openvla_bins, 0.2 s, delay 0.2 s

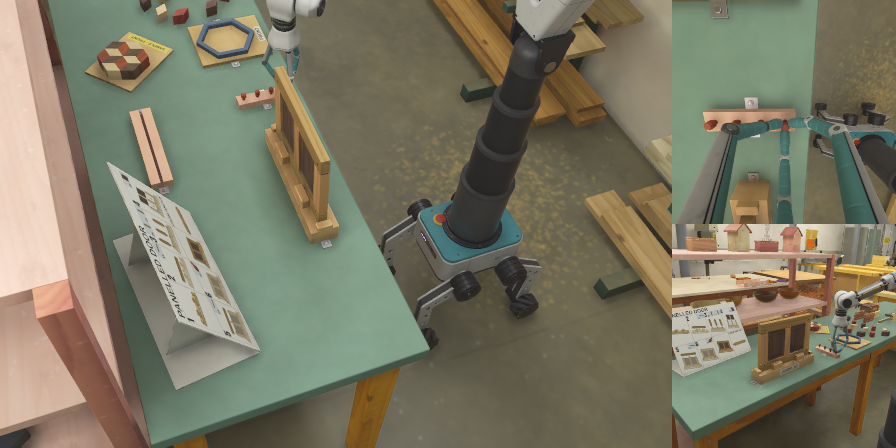R -146 -392 1932, -6 59 80, 99 16 -4, 8, tips 0 -8 201, 10 8 201, -9 7 201. Base. Camera 1374, 6 -59 -80

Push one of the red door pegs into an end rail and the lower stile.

129 123 122 128 128 128 0 128 128 128 128 128 128 128 128 128 128 128 128
